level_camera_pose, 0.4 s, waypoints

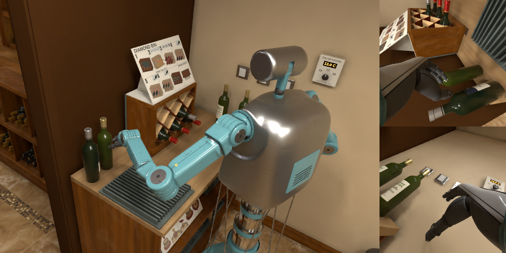R 584 932 1532, 6 35 93, -3 -93 36, 96, tips 15 -11 123, 21 105 125, 4 105 125. L -277 812 1114, -73 64 22, -29 0 -96, 29, tips 15 -25 125, 21 -69 126, 4 -69 125. Base. Camera 1053, 5 52 85, 100 -10 0
R646733633506535593497407536096t500500500i500500500m500500500 L431703529427564522471500404029t500500500i500500500m500500500 B500500500

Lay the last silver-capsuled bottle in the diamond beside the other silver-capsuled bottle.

Rt500500501 L421706528427564522471500404062t500519500i500482500m500481500
